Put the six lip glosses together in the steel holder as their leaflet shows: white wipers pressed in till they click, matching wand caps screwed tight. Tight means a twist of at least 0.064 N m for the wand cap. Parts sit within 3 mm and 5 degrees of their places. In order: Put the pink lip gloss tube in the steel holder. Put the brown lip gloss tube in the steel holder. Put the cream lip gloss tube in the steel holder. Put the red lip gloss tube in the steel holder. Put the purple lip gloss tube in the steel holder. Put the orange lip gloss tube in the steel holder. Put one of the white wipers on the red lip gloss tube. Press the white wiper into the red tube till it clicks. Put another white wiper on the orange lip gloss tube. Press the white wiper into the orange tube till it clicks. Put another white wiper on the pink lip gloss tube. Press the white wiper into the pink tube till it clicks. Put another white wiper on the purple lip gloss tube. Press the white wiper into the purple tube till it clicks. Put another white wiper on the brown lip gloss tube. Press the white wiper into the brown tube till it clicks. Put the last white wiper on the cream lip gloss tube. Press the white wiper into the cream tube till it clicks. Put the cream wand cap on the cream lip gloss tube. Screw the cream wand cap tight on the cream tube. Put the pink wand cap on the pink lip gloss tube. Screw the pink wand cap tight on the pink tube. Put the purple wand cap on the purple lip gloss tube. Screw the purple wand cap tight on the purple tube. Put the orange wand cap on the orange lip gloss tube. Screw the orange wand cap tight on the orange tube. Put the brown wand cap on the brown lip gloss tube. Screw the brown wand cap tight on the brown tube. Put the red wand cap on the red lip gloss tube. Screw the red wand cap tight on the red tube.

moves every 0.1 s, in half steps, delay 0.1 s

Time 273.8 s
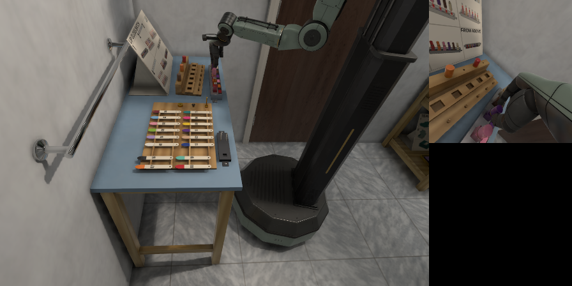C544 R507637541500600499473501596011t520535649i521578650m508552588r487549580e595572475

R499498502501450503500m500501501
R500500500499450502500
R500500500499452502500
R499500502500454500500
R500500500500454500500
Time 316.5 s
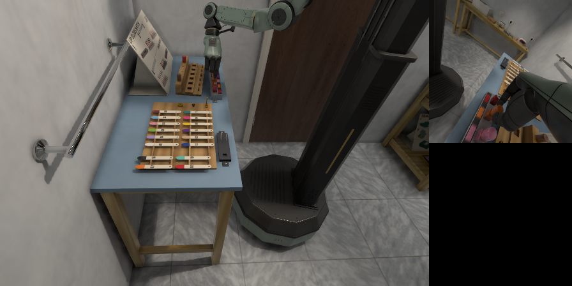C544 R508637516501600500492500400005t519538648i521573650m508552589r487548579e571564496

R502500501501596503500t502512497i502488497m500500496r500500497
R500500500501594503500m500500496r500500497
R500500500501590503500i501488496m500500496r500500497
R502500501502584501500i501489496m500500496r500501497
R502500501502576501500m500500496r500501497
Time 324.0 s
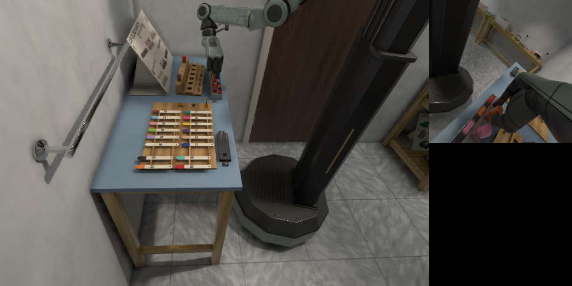C544 R508637516500600500527500404011t520535649i520578650m508553590r487548579e564560497

R498502499500504500500t500505500i501497500
R500500500500506500500
R502500501500514500500t499504500i500497500
R500502500500544500500i500497500
R499502502500576500500t500502499i500498499m500500499
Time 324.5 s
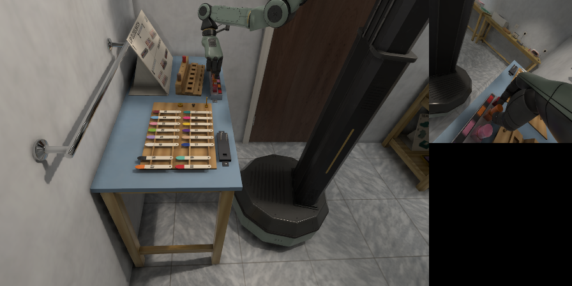C544 R508637516501600500521500402006t520539649i521576650m508553590r487548579e565561497

R502500501500592500500t502507498i501494498m500500497r500500497
R502500501501598503500t502512497i501490497m500499496r500500496
R502500501501598503500m500500496
R500500500499596502500t502511497i501490498m500500496r500500497
R500500500499590502500t502511497i502489497m500500496r500500497
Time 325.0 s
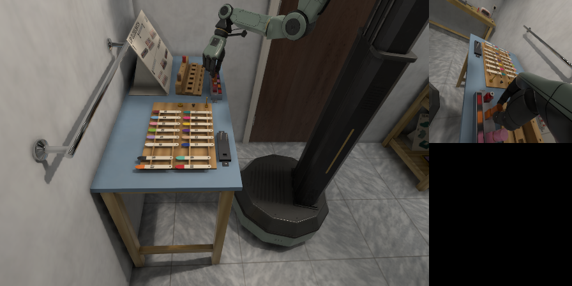C544 R508638516501600500440501420004t519541648i521574649m508552586r487548576e585569487

R502500501502582501500m500500496r500500497
R500500500502576501500m500500496r500501497
R500500500501568503500m500500496r500501497
R501500498501560503500
R501500498502556501500m500500497r500501497
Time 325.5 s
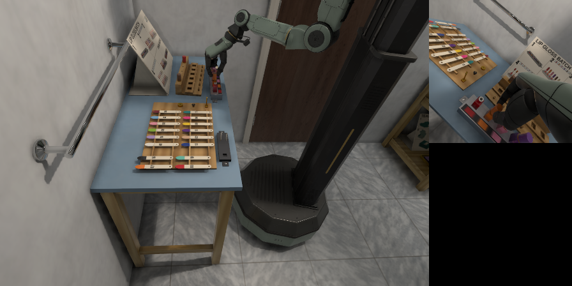C544 R508638516501600499401500484004t519540648i522574650m508553580r487549571e602572472

R500500500502552501500
R500500500502548501500m500501498r500501498
R500500500502544501500
R502500501502544501500t503512497m500501499r500502499
R500500500502544501500
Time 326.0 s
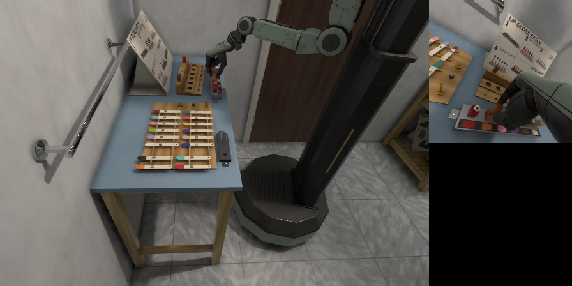C544 R508638516500600499405501532004t519540648i522574650m508554576r487550568e611572466

R501500498503544499500
R501500498501544498500
R500500500500544500500
R500500500500546500500
R498500499500548500500
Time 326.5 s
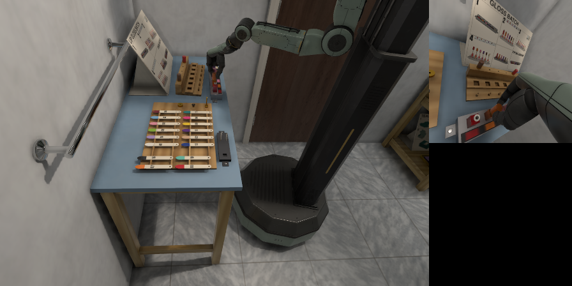C544 R509638516500600499427500569004t520541649i522574650m508554576r487552567e613571467

R498500499500550500500
R500500500500552500500
R500500500500554500500
R500500500501562498500
R500500500499570497500
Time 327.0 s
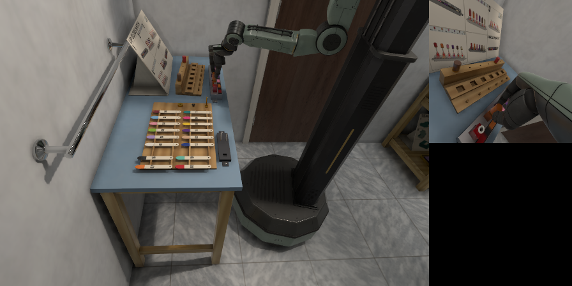C544 R509638516499600500468500595004t520541649i521574650m508554576r487552567e607572470

R498500499498576499500
R498502499499584497500
R499502497499588497500
R499500497499590497500
R500500500497582497500
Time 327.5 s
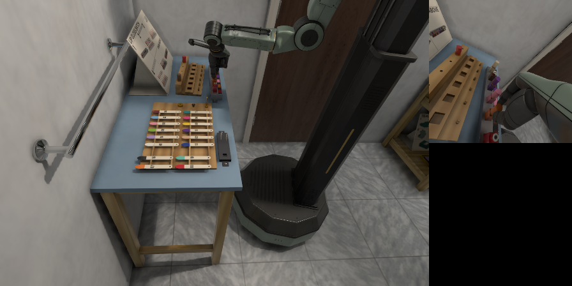C544 R509638516498600501542500591004t520541649i522574650m508554576r487552567e585570473

R500500500497548497500
hold
R502500501498502499500
Rt502510497i501492498
R500500500t502505498i500496499
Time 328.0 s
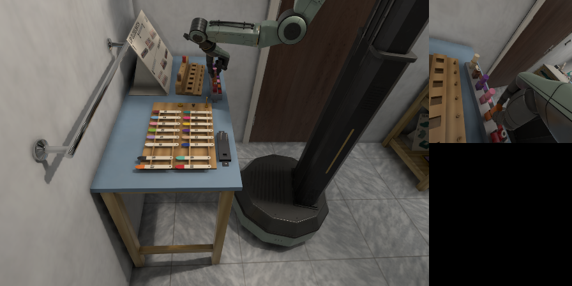C544 R509638516499600501574500568004t520541649i522574650m508554576r487552567e573567476

Rt502503499i500497499r500499501
R500500500500498500500t500501500i500498500r500499500
R500500500500496500500t500501500i501500500r500501500
R501500498500494500500t499500500r500501499
R500500500500490500500t500499500i500501500
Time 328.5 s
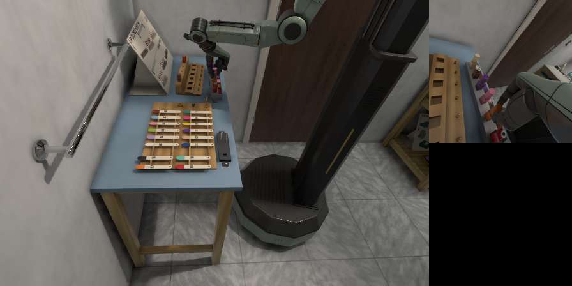C544 R509638516500600501573500569006t520539649i521575650m508554576r487552568e573567476

R499500502500462500500
R499500502500430500500t500498500i499502500
R503500499500416500500t500498500
R503500499499414502500
R500500500501416503500t500497500m500500502r500498504
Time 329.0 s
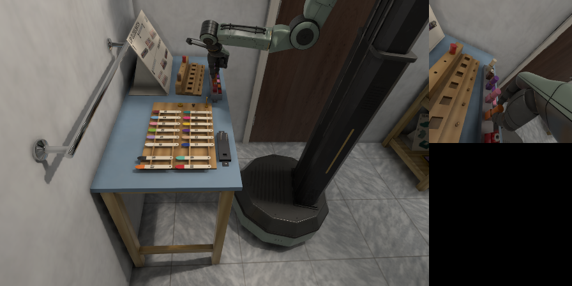C544 R508638516500600500534500594009t520537649i521577650m508554576r487552567e586571473

R499500502501422503500t500498500i500499500r500498505
R500500500501426503500m500497505r500497507
R500500500501434503500i500500499m500500506r500499506
R502498501501442503500i500501500m500500504r500499506
R500498500501446503500m500500503r500499505
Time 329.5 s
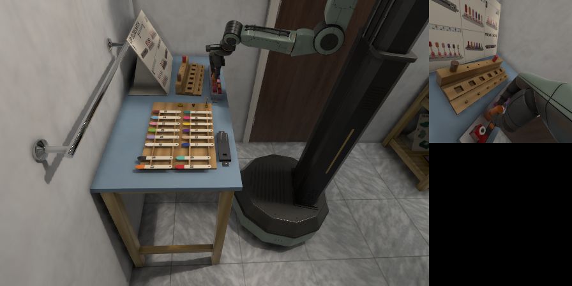C544 R508638516501600499463501593011t519535649i521577650m508552581r487549574e607572470

R500500500499448502500m500500503
R500502500499452502500
R499500502499456502500m500500503
R500500500500456500500m500500503
R500500500500456500500
